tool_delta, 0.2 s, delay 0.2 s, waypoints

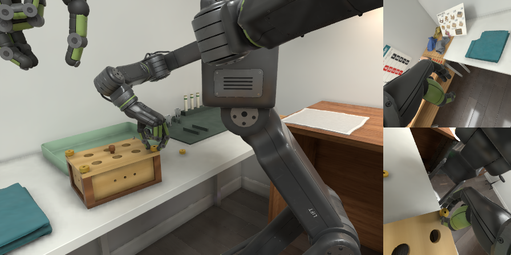R -123 307 778, 0 100 0, 100 0 -7, 20, tips 15 30 125, 23 67 126, 6 65 126, -10 40 66, -21 39 59. L -164 16 331, -1 100 0, 99 1 12, 34, tips 15 -22 124, 23 -71 125, 7 -71 125, -10 -41 66, -21 -39 60. Base. Camera 1192, -1 31 95, 100 3 0

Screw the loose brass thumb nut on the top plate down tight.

R500499501500500534483t501511496i499491498m500494497r500500497l500500498 L500500500500500500501t500500500i501500500r500500500l500500500 B500500500
